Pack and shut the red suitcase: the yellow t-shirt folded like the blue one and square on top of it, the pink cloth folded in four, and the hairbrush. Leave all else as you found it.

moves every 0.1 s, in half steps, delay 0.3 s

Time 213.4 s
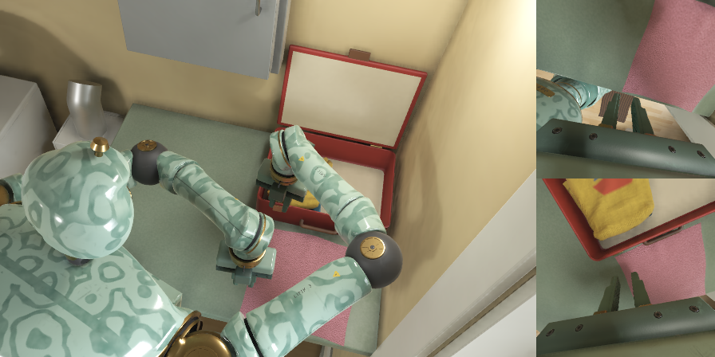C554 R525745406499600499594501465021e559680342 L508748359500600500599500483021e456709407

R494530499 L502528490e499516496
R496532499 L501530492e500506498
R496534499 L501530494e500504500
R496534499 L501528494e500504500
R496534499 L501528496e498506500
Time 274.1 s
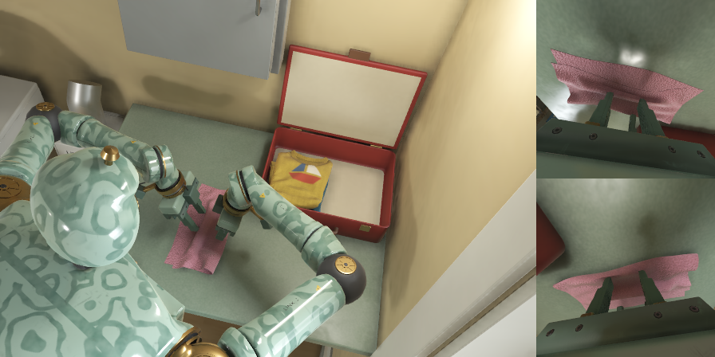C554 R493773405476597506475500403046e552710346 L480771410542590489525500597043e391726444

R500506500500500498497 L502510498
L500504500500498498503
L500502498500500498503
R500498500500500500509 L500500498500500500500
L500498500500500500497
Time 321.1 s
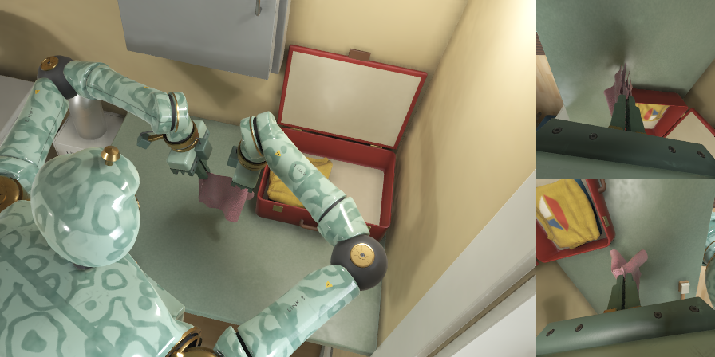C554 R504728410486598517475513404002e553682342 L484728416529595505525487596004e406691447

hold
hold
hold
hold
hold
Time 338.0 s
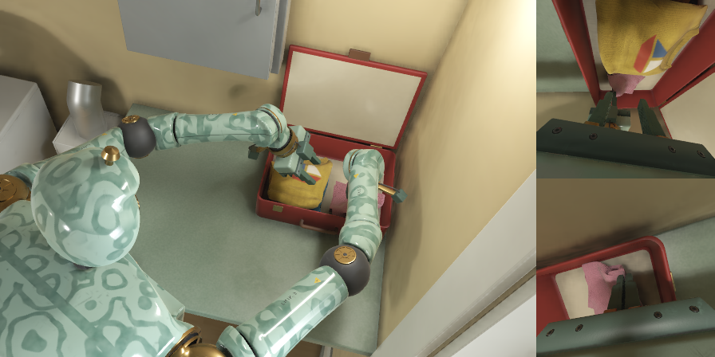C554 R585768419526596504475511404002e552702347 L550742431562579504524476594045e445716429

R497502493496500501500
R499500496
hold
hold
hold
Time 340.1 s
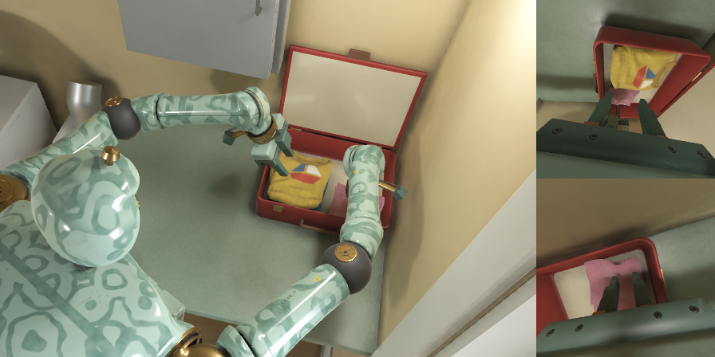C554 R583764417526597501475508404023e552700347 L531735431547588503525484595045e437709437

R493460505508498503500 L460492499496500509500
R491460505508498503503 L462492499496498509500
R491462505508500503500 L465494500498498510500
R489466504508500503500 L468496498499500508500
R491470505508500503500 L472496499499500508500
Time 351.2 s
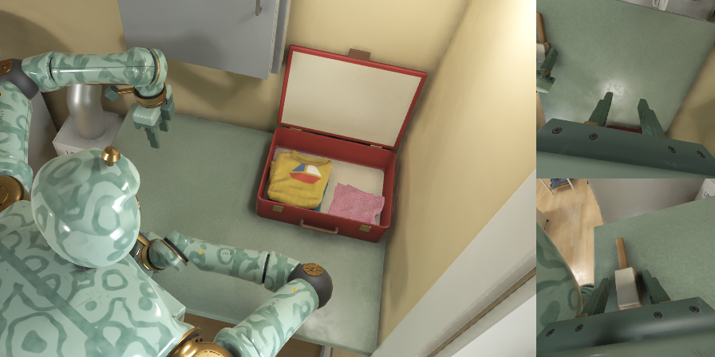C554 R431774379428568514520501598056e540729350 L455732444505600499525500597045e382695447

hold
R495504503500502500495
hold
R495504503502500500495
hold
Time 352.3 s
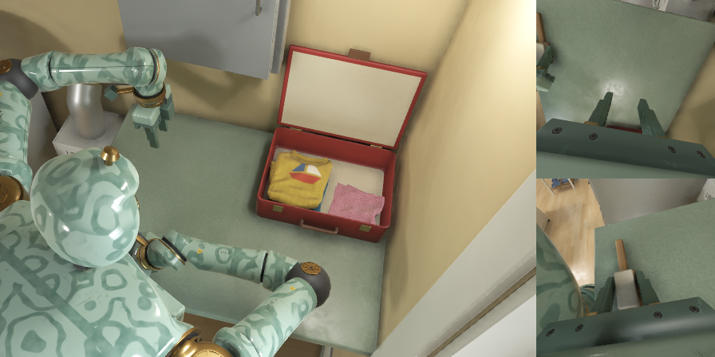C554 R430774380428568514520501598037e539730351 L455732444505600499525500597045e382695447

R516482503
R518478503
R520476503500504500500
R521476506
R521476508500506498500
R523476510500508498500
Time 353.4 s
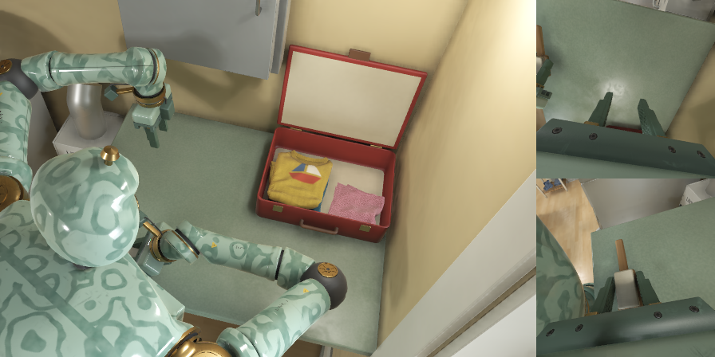C554 R439765382430569519526500596037e546723348 L455732444505600499525500597045e382695447

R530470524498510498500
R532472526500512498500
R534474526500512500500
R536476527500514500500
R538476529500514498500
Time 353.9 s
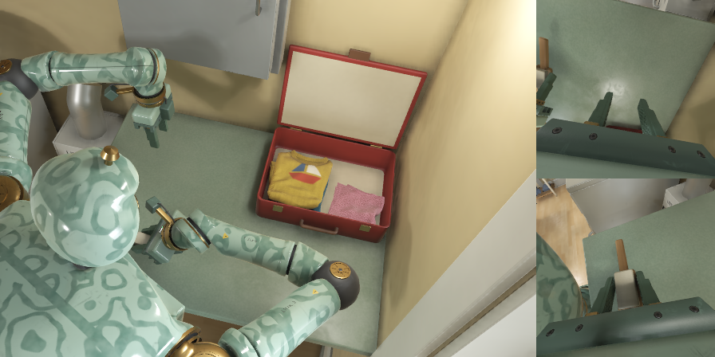C554 R447758388433570525535500594037e551716346 L455732444505600499525500597045e382695447

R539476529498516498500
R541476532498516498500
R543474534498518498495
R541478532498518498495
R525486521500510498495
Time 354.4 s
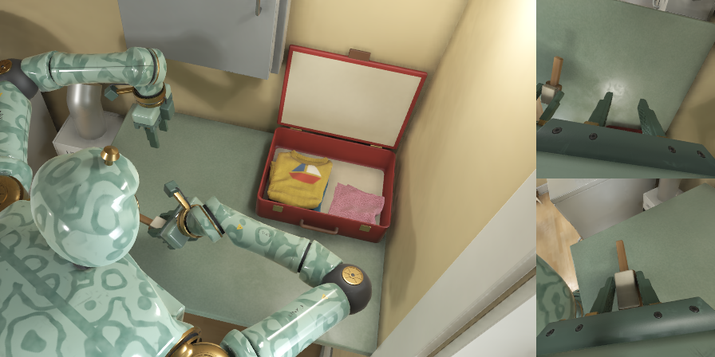C554 R457752395438571532546500589035e555711342 L455732444505600499525500597045e382695447

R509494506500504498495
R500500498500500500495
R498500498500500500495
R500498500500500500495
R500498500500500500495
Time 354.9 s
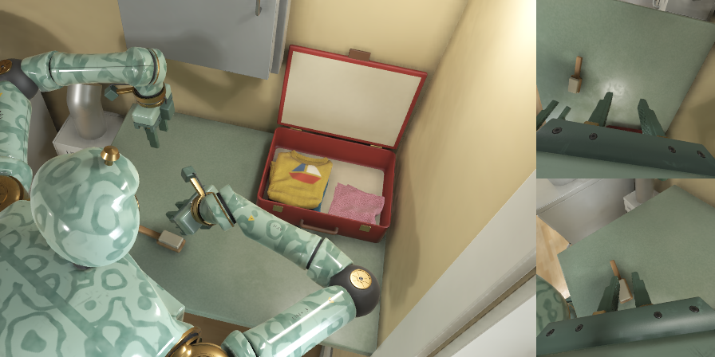C554 R465747402443573538556500583023e557707340 L455732444505600499525500597045e382695447

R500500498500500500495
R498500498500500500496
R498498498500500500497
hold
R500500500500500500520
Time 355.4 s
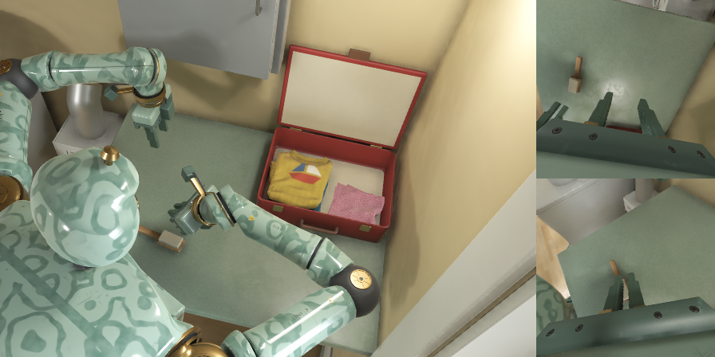C554 R465747402443573538556500583010e557707339 L455732444505600499525500597045e382695447

R500502498500498498500
R499504496499496496521
R495506495495494493500
R493508495495492491508
R493510495494492487500
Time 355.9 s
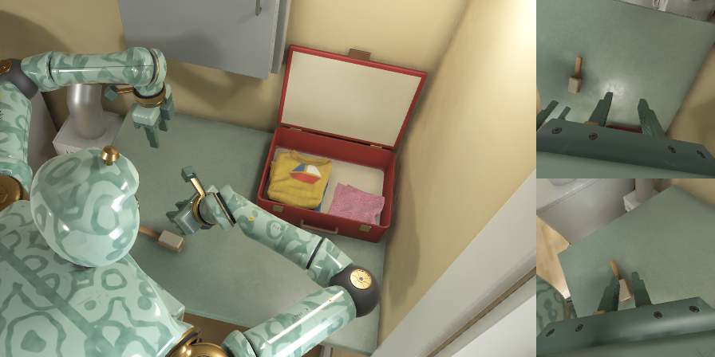C554 R465747402443573538556500583024e557707340 L455732444505600499525500597045e382695447

R493514493495490485509
R494518491493488484500
R494520491491486484509
R493522493491486482500
R491522492491486482506
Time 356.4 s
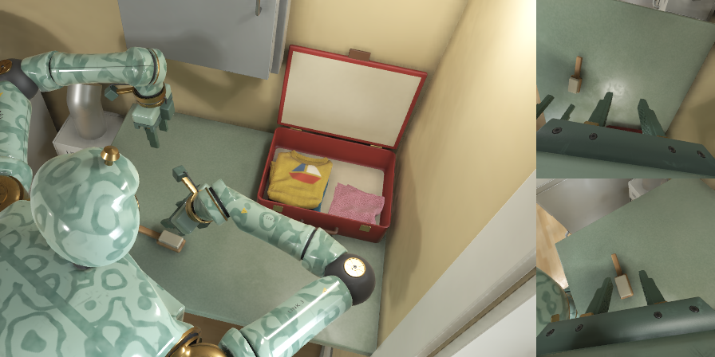C554 R464750400448580530549499587046e554704344 L455732444505600499525500597045e382695447

R491524492493488482500
R493524493493492482500
R495524493493496484500
R497526493495498485504
R497524495497500485500
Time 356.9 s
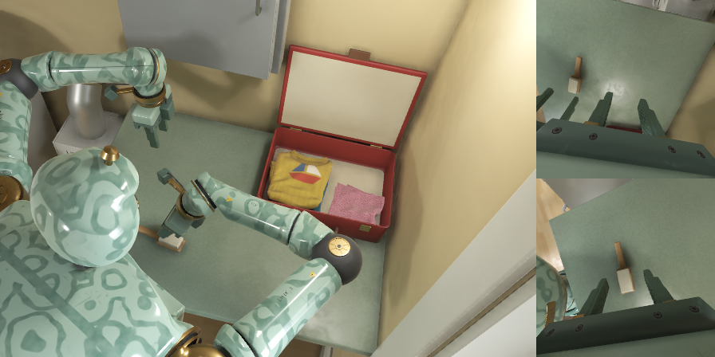C554 R462757398458589518538500592061e547699352 L455732444505600499525500597045e382695447

R497520495496500487500
R496516497495500491500
R496514497497500493500
R498508498499500496500
hold
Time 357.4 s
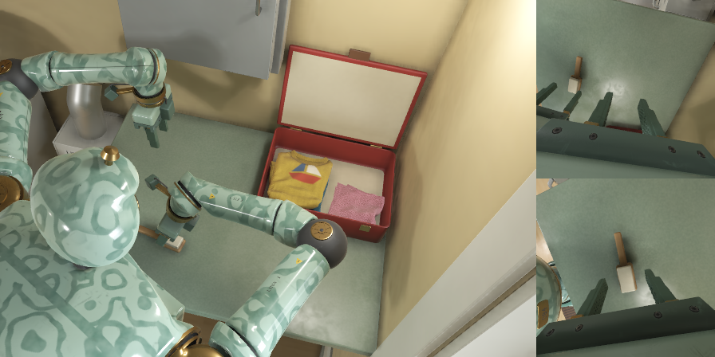C554 R460763397470595512536500593065e541697357 L455732444505600499525500597045e382695447

R500500498
hold
hold
hold
R498502500
R498506500498500498500
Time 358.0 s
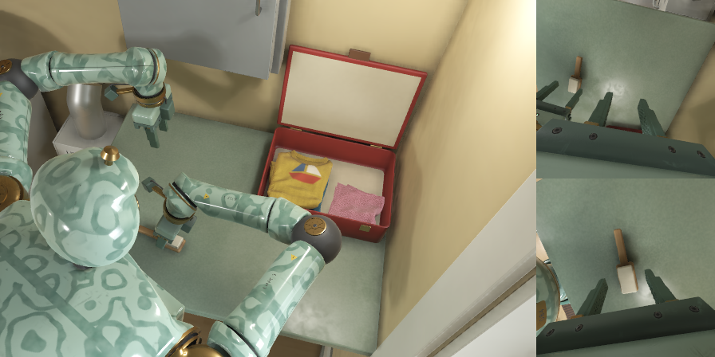C554 R460765397473596511536500593065e539697359 L455732444505600499525500597045e382695447

R498510500
R498512500498500498497
R498514500499500496500
R498516500
R498518500501502496500
R498520498499502496495
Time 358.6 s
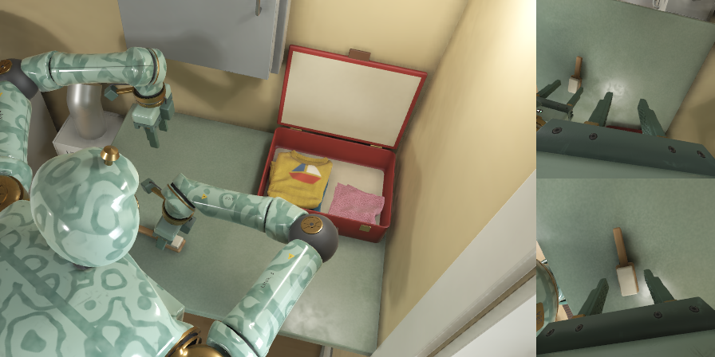C554 R460768397474596509536501593062e538698360 L455732444505600499525500597045e382695447

R498520498499500496500
R498518500
R500516500500500498500
R500516500498500498497
R498512500
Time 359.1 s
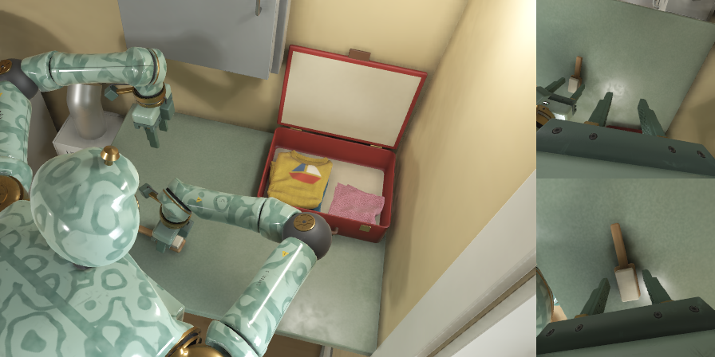C554 R459773397478597509537500593057e535699362 L455732444505600499525500597045e382695447

R498508500
hold
hold
R500500498500500500491
R500498498
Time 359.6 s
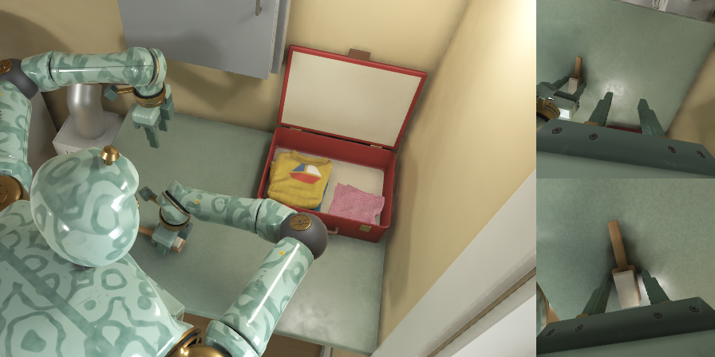C554 R459776397479597508536500593054e534701363 L455732444505600499525500597045e382695447

R500498500500500500491
hold
R500498500502500500491
hold
hold
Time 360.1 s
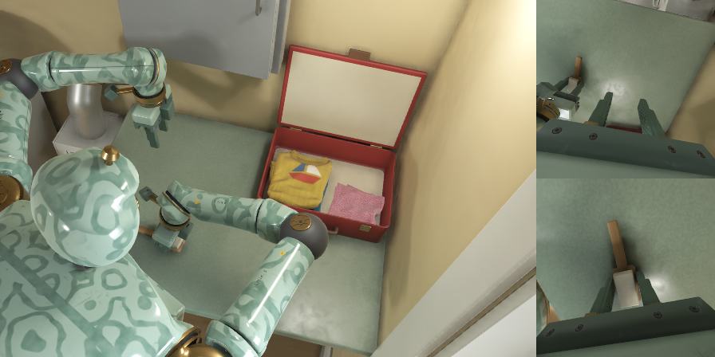C554 R459776397479597508537501593037e534701363 L455732444505600499525500597045e382695447

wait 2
R500496498
R500492498
R502486500
R502484500
R502482500
R502480500
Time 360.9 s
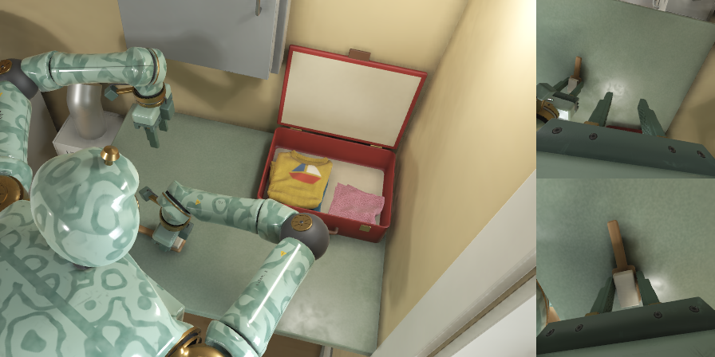C554 R459775397479597509537500593037e534701362 L455732444505600499525500597045e382695447

R504480501
R504480501
R502484500
R500490500
R500494500
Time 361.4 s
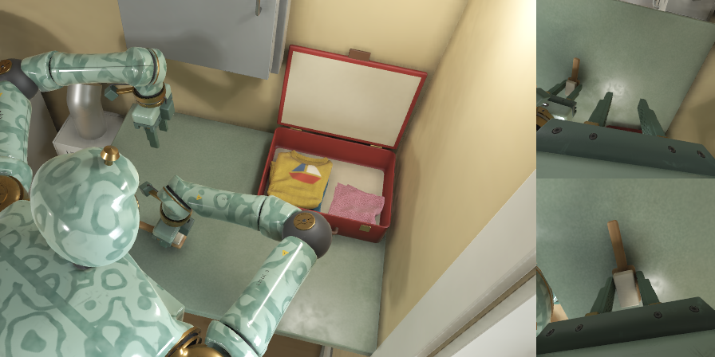C554 R460771397479597509536500593037e535698362 L455732444505600499525500597045e382695447

hold
hold
hold
R504496501500504500500
R510490502500506500500
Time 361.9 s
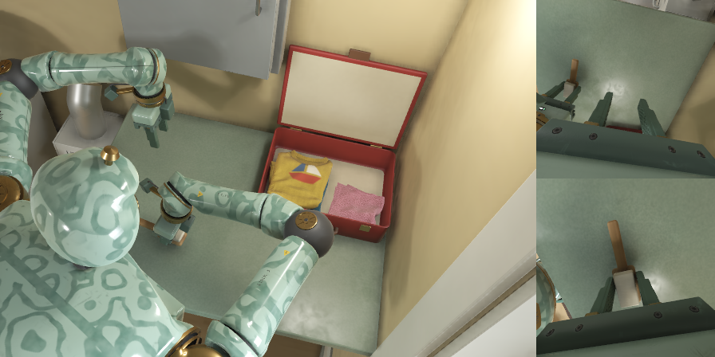C554 R460768397479597509537500593037e535696361 L455732444505600499525500597045e382695447

R516486503500506500500
R517486505500506500500
R517484505500508500500
R519482505500510500500
R523480506500510500500
R525480508500510500500
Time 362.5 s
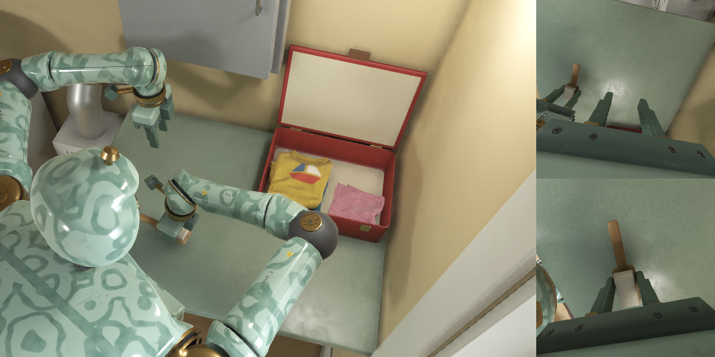C554 R463766398479597509541500591037e537695360 L455732444505600499525500597045e382695447

R527480509500512500500
R529480509500514500500
R531478510500514500500
R534476512502514500500
R536476513502514500500
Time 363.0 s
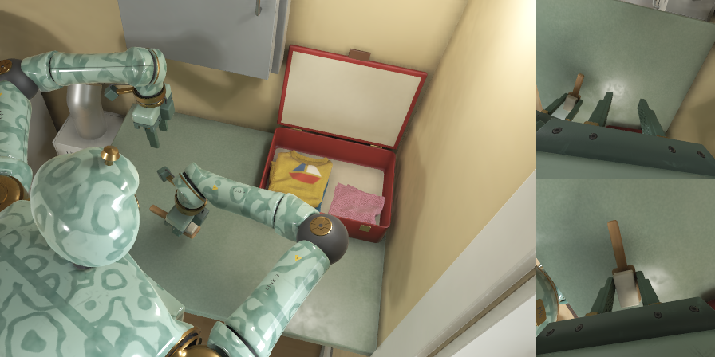C554 R470762400480597511549500587037e541692357 L455732444505600499525500597045e382695447

R538478513500516500500
R538478513500516500500
R540478513500516500500
R542480514502518500500
R546482514502518500500
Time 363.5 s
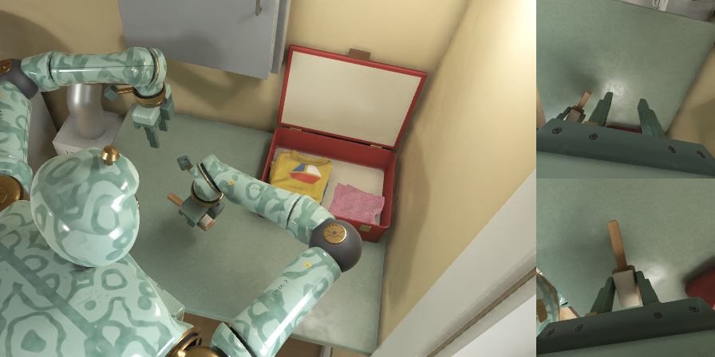C554 R479756404481597514560500580037e546689352 L455732444505600499525500597045e382695447

R548484515500520500500
R548486517500520500500
R550486517502520500500
R554486518502520500500
R555486520502520500500
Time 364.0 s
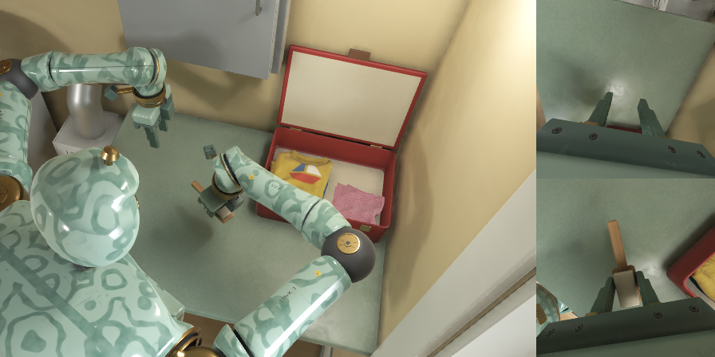C554 R491751408484597518573500569037e551687346 L455732444505600499525500597045e382695447

R555486522502520500500
R555488520502520500500
R555488520502522500500
R559490521502522500500
R559490521502522500500
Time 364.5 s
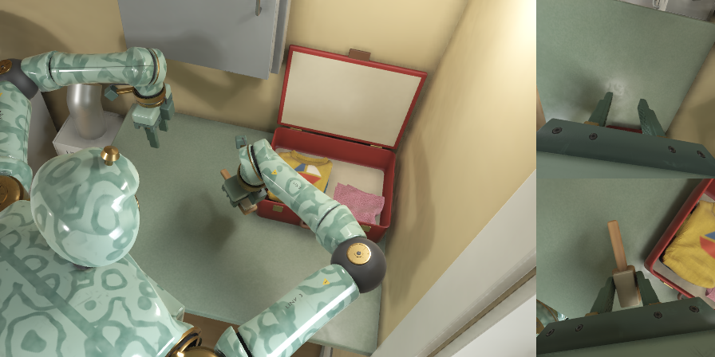C554 R505748413487597521584500554037e554686342 L455732444505600499525500597045e382695447

R560492519502522500500
R560492519502522500500
R558494518502520498500
R558496518502520498500
R560498517502520500500
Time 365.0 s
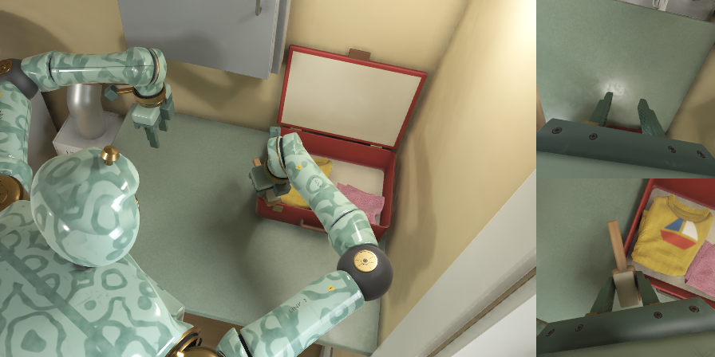C554 R521746418490596525593500536037e556686338 L455732444505600499525500597045e382695447

R560498515502520500500
R563500513502518498500
R565500514502518498500
R564502515504518499500
R562504515504516499500
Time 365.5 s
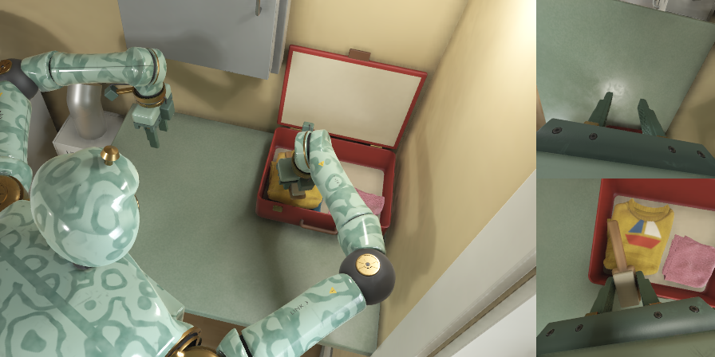C554 R537745423495596527598500518037e557687337 L455732444505600499525500597045e382695447

R561504513502516500500
R559504510502516500500
R555506510502516498500
R551506509502516498500
R546508506502514498500
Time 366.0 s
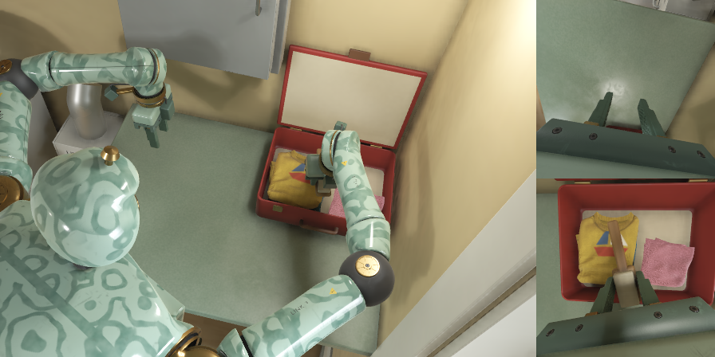C554 R554746427499595530600500503037e557689338 L455732444505600499525500597045e382695447

R544508506502514498500
R540508505502512498500
R534508504502512500500
R528510501502510500500
R524514500502510498500
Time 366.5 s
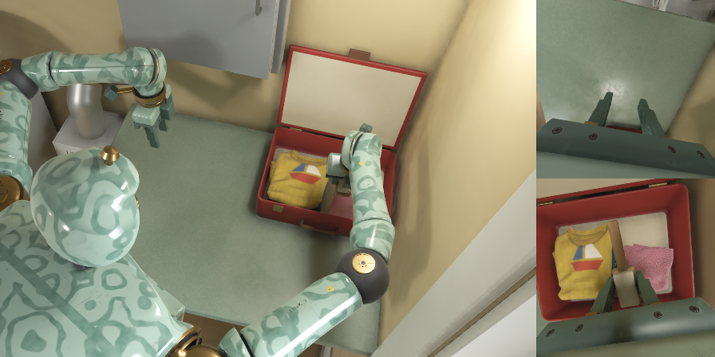C554 R567749429504595531599500489037e556692340 L455732444505600499525500597045e382695447

R520520500502508498500
R518524499500506500500
R516530501500504500500
R514530500500504500500
R510530500
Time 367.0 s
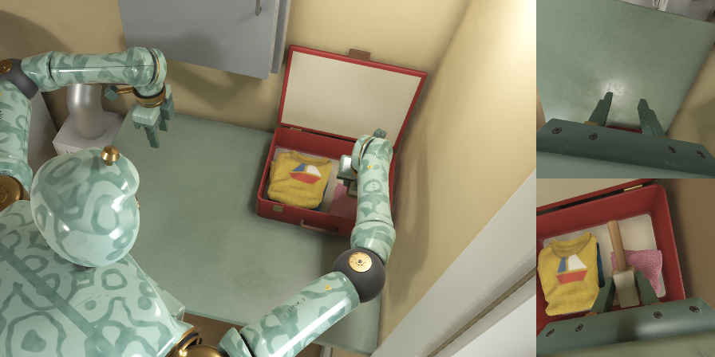C554 R575753430507594532598500480037e556695341 L455732444505600499525500597045e382695447

R509526497500504498500
R506524499
R507520497500502500500
R504510499
hold
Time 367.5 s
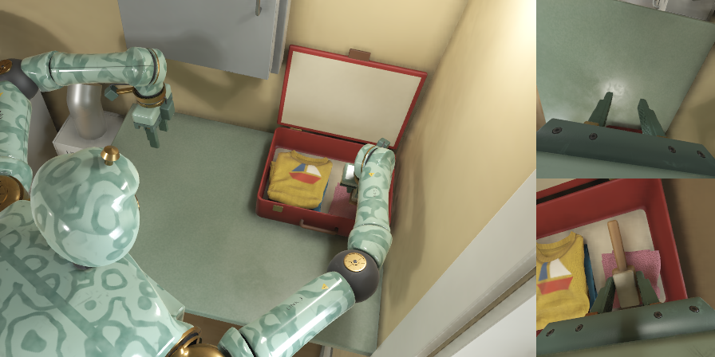C554 R578761430508595532597500476037e555700343 L455732444505600499525500597045e382695447

hold
R498502500
R500506500
R500508498
R500510498498502500500
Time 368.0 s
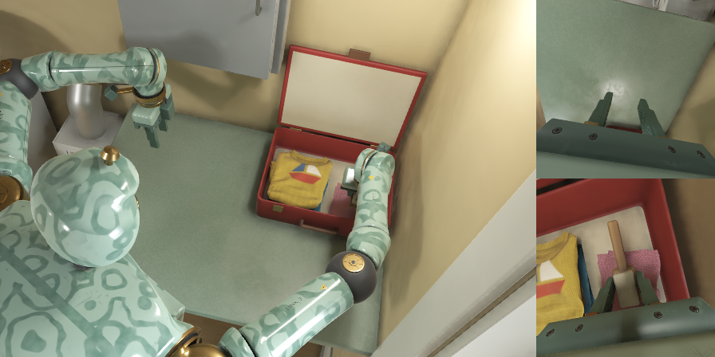C554 R579764430508595531597500475037e554701344 L455732444505600499525500597045e382695447

R500514498
R500516498498500502500
R500516500
R500514500498500500500
R500514498498500500500
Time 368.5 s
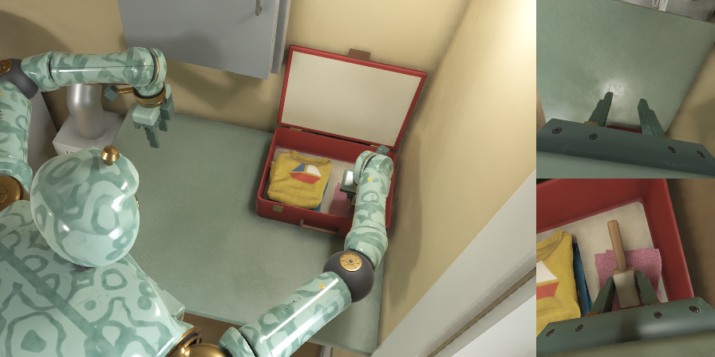C554 R580767430508595530597500474037e553703345 L455732444505600499525500597045e382695447

R502512498
R500510500
R500506500498500500500
hold
R498500498
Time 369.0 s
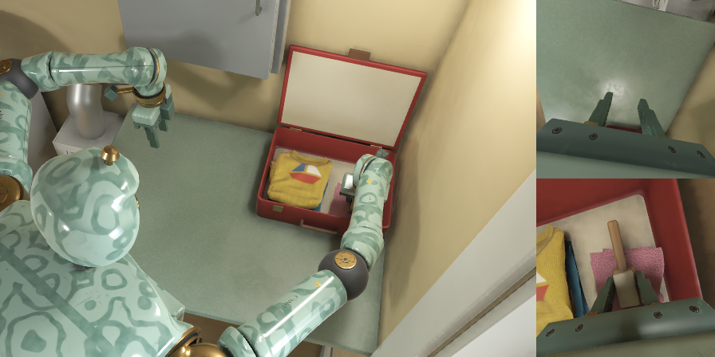C554 R580771430508595529597500475037e552706346 L455732444505600499525500597045e382695447

hold
hold
hold
R500498500500500500510
R500498500500500500509
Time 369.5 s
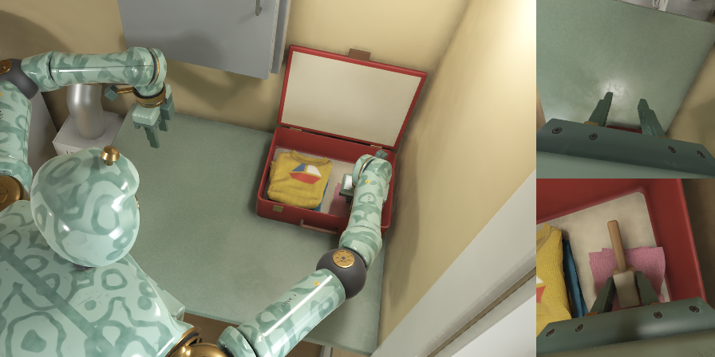C554 R580772430508596528597500475037e551706347 L455732444505600499525500597045e382695447

hold
hold
R498500498500500500510
R498498498
R500494498
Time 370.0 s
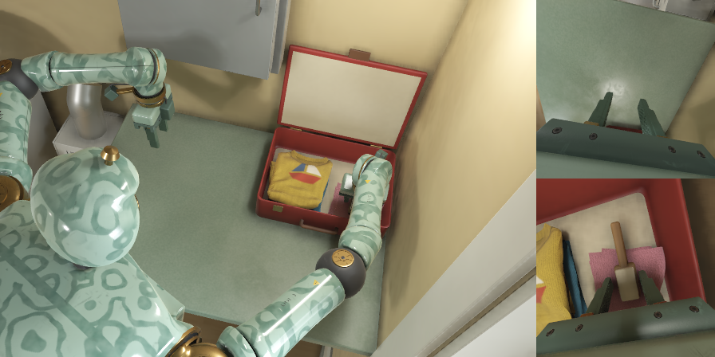C554 R580772430508596528597500475046e551706347 L455732444505600499525500597045e382695447

R500490498502500500500
R498486498
R499480496502500500500
R497474495504500499500
R499470496504500499503
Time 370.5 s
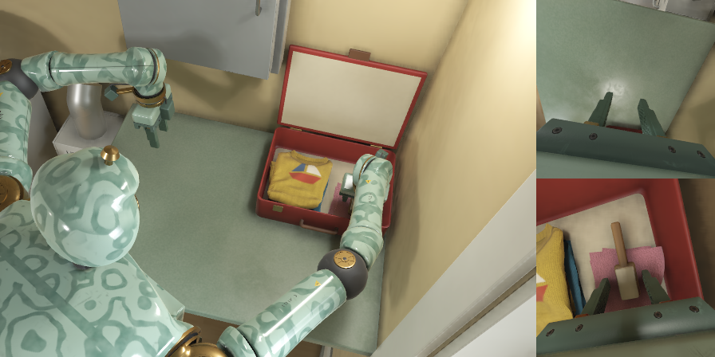C554 R580771430507596529597500475056e552706347 L455732444505600499525500597045e382695447

R499468496504500499500
R498464498506500499500
R496464499509500497500
R496462499511500498500
R494462501511500498500
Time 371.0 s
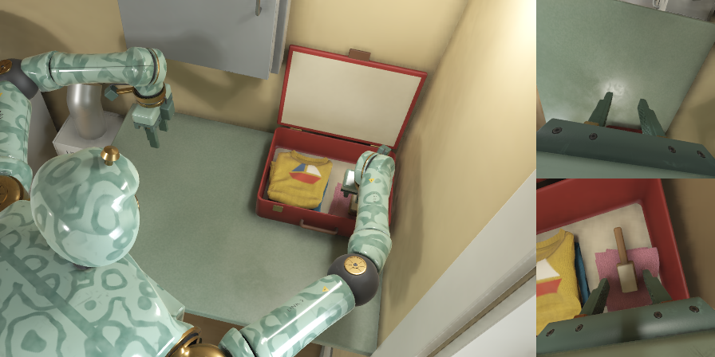C554 R580764429509594532597500475059e555702342 L455732444505600499525500597045e382695447

R494464501511500498500
R493466503511500498500
R491468503511500498500
R491470503509500497500
R491474503508500499500
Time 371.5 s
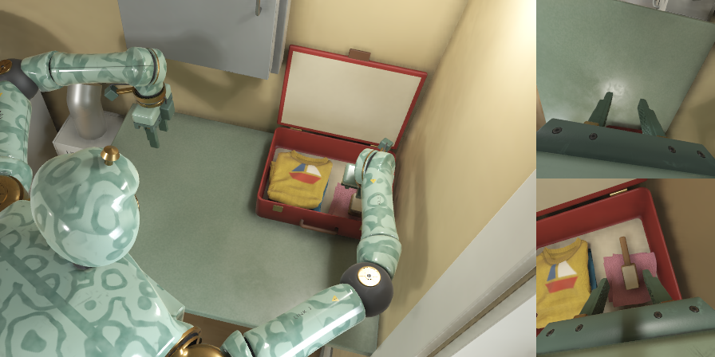C554 R579754429511591541597500474059e559697336 L455732444505600499525500597045e382695447

R491478503506500499500
R494484501506500499500
R496486501
hold
R498496500
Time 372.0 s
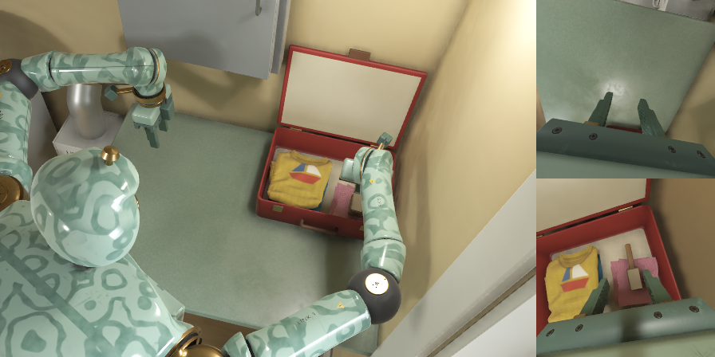C554 R577747430513587547597500474059e561695332 L455732444505600499525500597045e382695447

hold
hold
R499494504502500498500
R497488508504500499500
R496484511506498499500
R496482513507498497500
